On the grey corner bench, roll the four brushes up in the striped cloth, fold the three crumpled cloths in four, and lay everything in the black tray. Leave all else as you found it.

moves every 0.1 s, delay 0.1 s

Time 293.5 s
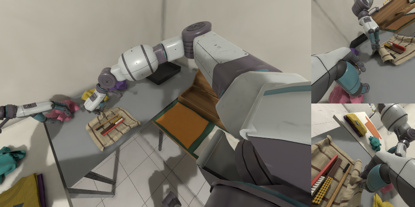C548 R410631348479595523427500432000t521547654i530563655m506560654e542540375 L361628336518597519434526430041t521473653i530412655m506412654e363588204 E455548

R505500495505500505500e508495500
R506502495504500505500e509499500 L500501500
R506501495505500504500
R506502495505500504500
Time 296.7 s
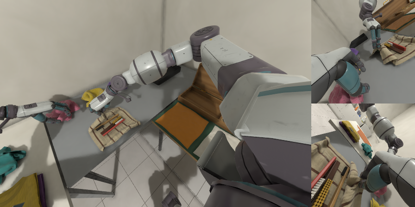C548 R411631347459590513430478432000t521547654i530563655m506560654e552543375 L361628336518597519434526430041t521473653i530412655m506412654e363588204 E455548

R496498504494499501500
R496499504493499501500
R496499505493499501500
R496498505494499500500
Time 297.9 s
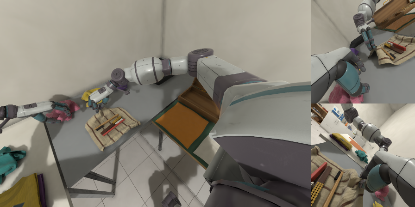C548 R406630352458590486433459438000t521547654i530563655m506560654e552563373 L361628336518597519434526430041t521473653i530412655m506412654e363588204 E455548

hold
hold
hold
hold
hold
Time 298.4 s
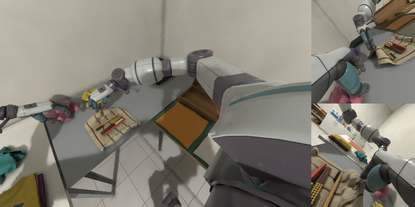C548 R406629352458590484433458438000t521547654i530563655m506560654e552565373 L361628336518597519434526430041t521473653i530412655m506412654e363588204 E455548

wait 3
L503500499501499500500t500501500i500498500m500499500
L506500499501496500500t500505500i500495500m500495500
L510500498502493499500
L513500497502492498500t500503500
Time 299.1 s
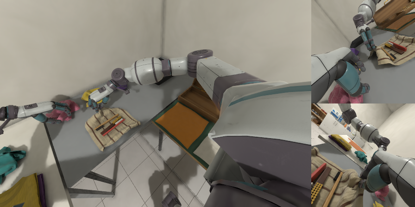C548 R406629352458590484433458438000t521547654i530563655m506560654e552565373 L362629336517596520436526428044t521474653i530410655m506410655e363589202 E455548

L514501496502491498500
L514501497503491499500
L514502498503491499500e499503480
L514502498502491498500
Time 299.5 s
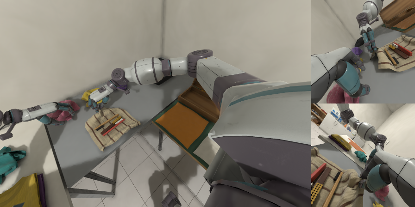C548 R406629352458590484433458438000t521547654i530563655m506560654e552565373 L368629335516595525446530421050t521477653i530407655m506407655e363592194 E455548

L513502499503491498500
L513503499503491499500
L513503499503491499500
L513502499502491498500
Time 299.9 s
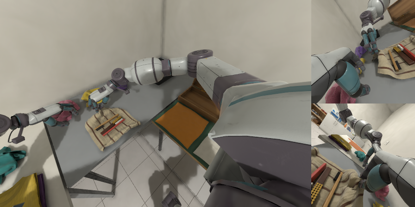C548 R406629352458589484433458438000t521547654i530563655m506560654e552565373 L374630335514594531459534415050t521477653i530407655m506407655e363593185 E455548

L512503500502491498500
L512504500502492499500
L511505501502493500500
L511504501501494500500
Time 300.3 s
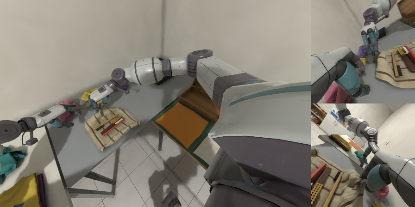C548 R406629352458589484433458438000t521547654i530563655m506560654e552565373 L378631335512593534470536412050t521477653i530407655m506407655e364594181 E455548

L511505502501495500500
L511507502500496500500e501503499
Re499497501 L511509502500496500500e501504500
L510509503500496500500
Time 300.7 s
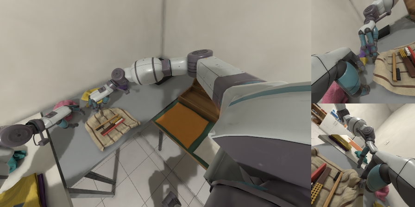C548 R406629352458590484433458438000t521547654i530563655m506560654e552564373 L383633335509593536477537410050t521477653i530407655m506407655e365596180 E455548

L509508503500497500500
L507507503500497500500
L505505502
L504504501500498500500
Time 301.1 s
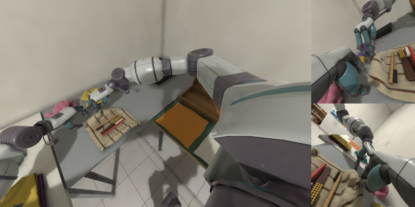C548 R406629352458590485433458438000t521547654i530563655m506560654e552563373 L387636337507593536482537409050t521477653i530407655m506407655e366598180 E455548

hold
L501501500
hold
hold
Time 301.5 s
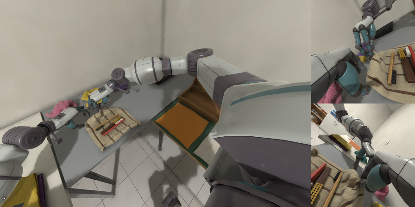C548 R406629352458590484433458438000t521547654i530563655m506560654e552563373 L388637337507593537483537409050t521477653i530407655m506407655e367600181 E455548

L500501500t500503500i500497500m500497500
L501502500t500504500i500496500m500496500
L501503499
L501504499499500500500
L502505499
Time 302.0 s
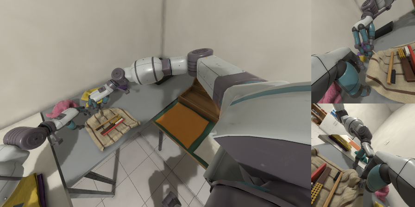C548 R406629352458590484433458438000t521547654i530563655m506560654e552563373 L388638337507593536483537409057t521480653i530403655m506403655e367600180 E455548

L502505500499500500500
L502506500499500500500
L502505500499500500500
L503505500499500501500
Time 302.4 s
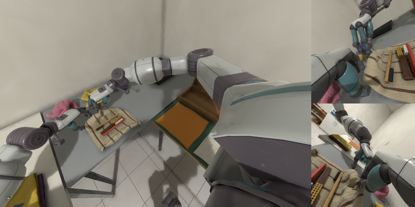C548 R406629352458590484433458438000t521547654i530563655m506560654e552563373 L389641336507593535483536408057t521481653i530403655m506403655e367601181 E455548

L502504500498500501500
L502505500
L502505501498500500500
L503505501
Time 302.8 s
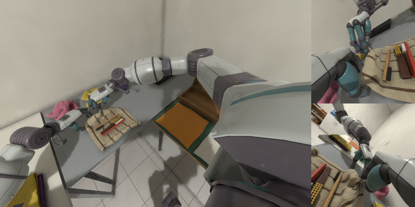C548 R406629352458590484433458438000t521547654i530563655m506560654e552563373 L390643336506594533483533407057t521481653i530403655m506403655e368601182 E455548

L502503501499500500500
L502503500499500500500
L502502501
hold
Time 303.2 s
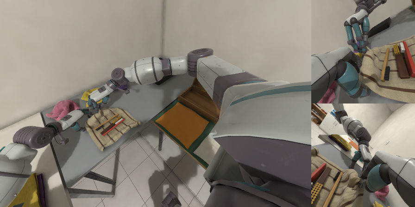C548 R406629352458590484433458438000t521547654i530563655m506560654e552563373 L391644337506595531483532407057t521481653i530403655m506403655e368602183 E455548

L500501500
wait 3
Lt500495500i500503500m500504500
Lt500494500i500505500m500505500
Li500505500m500505500
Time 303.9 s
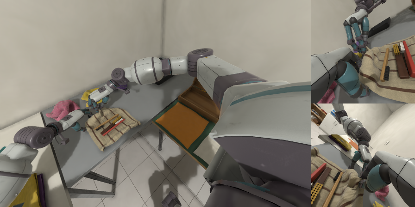C548 R406629352458590484433458438000t521547654i530563655m506560654e552563373 L391644337506595531483532407056t521480653i530404655m506404655e368602183 E455548

Lt500496500i500505500m500505500
Lt500497500i500505500m500505500
Lt500497500i500505500m500505500
Lt500496500i500505500m500505500
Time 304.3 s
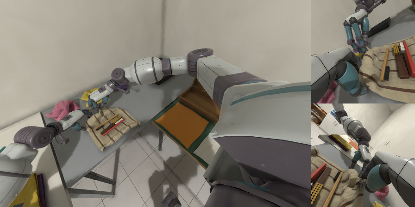C548 R406629352458590484433458438000t521547654i530563655m506560654e552563373 L391644337506595531483532407041t521473653i530412655m506412655e368602183 E455548

Lt500496500i500505500m500505500
Lt500496500i500505500m500505500
Lt500496500i500505500m500505500
Lt500496500i500505500m500505500
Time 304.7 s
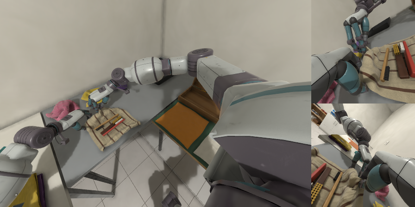C548 R406629352458590484433458438000t521547654i530563655m506560654e552563373 L391644337506595531483532407032t521469653i530417655m506417655e368602183 E455548

Lt500496500i500505500m500505500
Lt500495500i500505500m500505500
Lt500495500i500505500m500505500
Lt500495500i500505500m500505500
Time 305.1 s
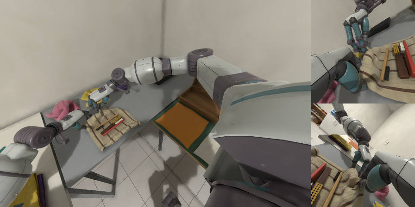C548 R406629352458590484433458438000t521547654i530563655m506560654e552563373 L391644337506595531483532407021t522465653i530424655m506424655e368602183 E455548

Lt500495500i500506500m500505500
Lt500495500i500506500m500505500
Lt500495500i500506500m500506500
Lt500495500i500506500m500506500
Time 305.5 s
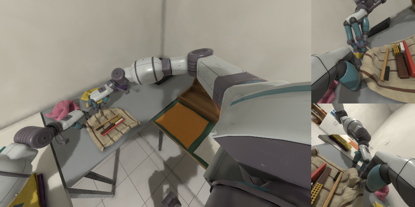C548 R406629352458590484433458438000t521547654i530563655m506560654e552563373 L391644337506595531483532407006t522458653i530431655m506431655e368602183 E455548

Lt500495500i500506500m500506500
Lt500495500i500506499m500506500
Lt500494500
Lt500497499m500501499
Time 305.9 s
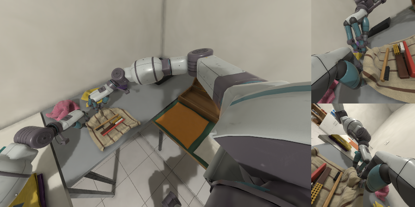C548 R406629352458590484433458438000t521547654i530563655m506560654e552563373 L391644337506595531483532407000t522454654i530436655m506438655e368602183 E455548

Lt501490497i499508497m500503498
Lt502483494i499513495m500505497
Lt502478492i499515494m501506497
Lm501504498
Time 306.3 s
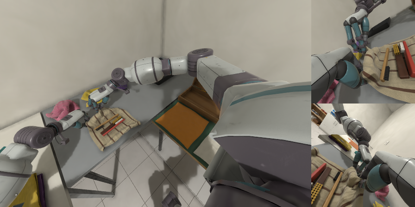C548 R406629352458590484433458438000t521547654i530563655m506560654e552563373 L391644337506595531483532407000t521452654i530437655m506442653e368602183 E455548

hold
hold
Lt503482494
hold
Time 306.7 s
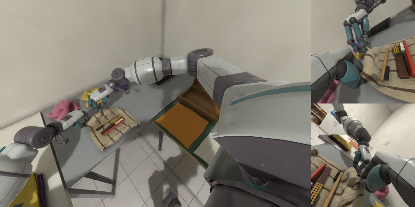C548 R406629352458590484433458438000t521547654i530563655m506560654e552563373 L391644337506595531483532407000t520450653i532437655m506442653e368602183 E455548

hold
hold
hold
hold
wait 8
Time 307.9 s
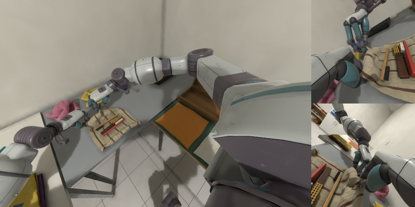C548 R406629352458590484433458438000t521547654i530563655m506560654e552563373 L391644337506595531483532407000t520449653i532438655m506442653e368602183 E455548

hold
hold
hold
hold
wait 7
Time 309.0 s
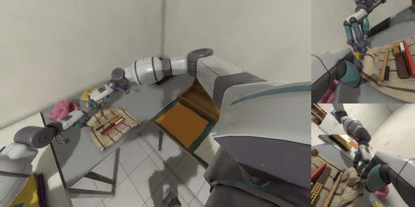C548 R406629352458590484433458438000t521547654i530563655m506560654e552563373 L391644337506595531483532407000t520449653i532438655m506442653e368602183 E455548

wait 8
L499498501500501500500
L497496501
R500501500 L496493501501502500500
L495492500502503500500
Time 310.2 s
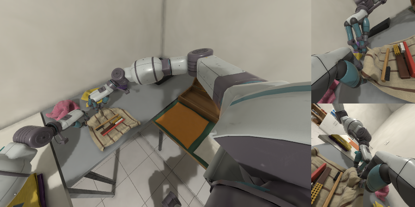C548 R406629352458590484433458438000t521547654i530563655m506560654e552563373 L390644337506595531482532407000t520449653i532438655m506441653e368601183 E455548

R500501500500500501500 L495492500502504500500
R500501500 L496492500502504499500
L497492500501503499500
L498492499501503499500
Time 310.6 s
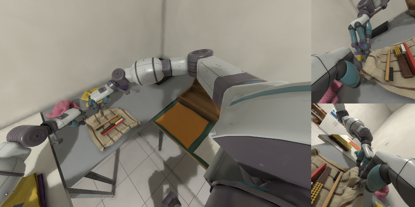C548 R406630352458589484434458438000t521547654i530563655m506560654e552564373 L389640337508594533477534409000t520449653i532438655m506441653e366599183 E455548

R500501500 L498493499502504500500
R501501499 L499493499502504500500e497494499
L500493499502503500500e497494499
R501500499501501501500 L501493499502504502500
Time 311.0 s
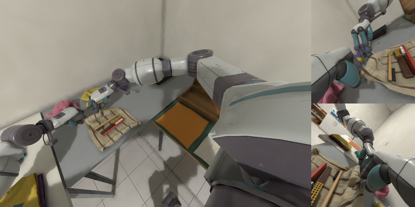C548 R406630352457589484434458438000t521547654i530563655m506560654e552564373 L388637337510593535473537411000t520449653i532438655m506441653e365597183 E455548

R502501498502501502500 L502494498502504503500
R503501498 L503492497503504503500
R504500497501501501500 L505492495503504503500
R503500496501501501500 L505493494503504503500
